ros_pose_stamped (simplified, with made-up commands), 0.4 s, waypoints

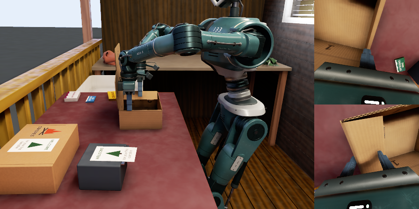R 440 -112 87, 1 18 -98, 6 98 18, 64. L 502 134 101, 1 -1 -100, 4 100 -1, 0. Base. Camera 523 1174 476, -12 -94 -33, -99 13 1
right_pose: {position: {x: 0.4405, y: -0.1123, z: 0.0866}, orientation: {x: 0.032, y: 0.995, z: 0.090, w: 0.003}}
right_gripper: {position: 0.0637}
left_pose: {position: {x: 0.5020, y: 0.1337, z: 0.1007}, orientation: {x: 0.021, y: 1.000, z: -0.007, w: 0.004}}
left_gripper: {position: 0.0000}
base: {forward: 0.0000, left: 0.0000, turn_left: 0.000}

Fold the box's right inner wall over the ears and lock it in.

right_pose: {position: {x: 0.4417, y: -0.1101, z: 0.0706}, orientation: {x: 0.032, y: 0.999, z: 0.006, w: 0.001}}
right_gripper: {position: 0.0636}
left_pose: {position: {x: 0.5017, y: 0.1357, z: 0.0907}, orientation: {x: 0.021, y: 1.000, z: -0.005, w: 0.002}}
left_gripper: {position: 0.0003}
